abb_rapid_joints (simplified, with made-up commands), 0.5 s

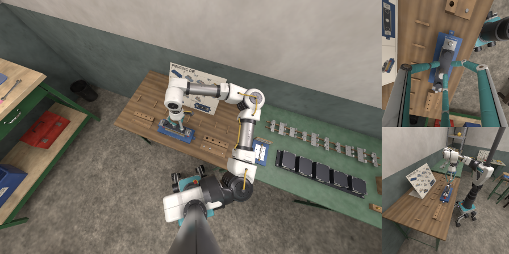R joints 114 31 -90 102 -74 95 123, 469 -29 174, 0 1 -100, -63 78 0, 35, tips 0 -24 199, 21 12 199, -20 12 199. Torso joints 260. Base. Camera 136 -20 939, 36 -10 -93, -26 -97 0
MoveAbsJ [113.7,31.3,-90.4,102.3,-74.4,94.6,122.9], v10, fine, tool0;
g_MoveTo 35.0;
Set_thumb [0.0,-24.1,199.3];
Set_index [21.0,11.6,199.3];
Set_middle [-20.4,11.8,199.1];
Set_torso [259.8];
Set_base [0.0,0.0,0.0];

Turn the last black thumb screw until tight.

MoveAbsJ [111.2,34.7,-90.4,107.0,-76.2,94.1,114.4], v80, fine, tool0;
g_MoveTo 35.1;
Set_thumb [0.0,-24.1,199.7];
Set_index [21.3,11.2,199.3];
Set_middle [-20.5,11.8,199.0];
Set_base [-0.1,0.2,0.0];
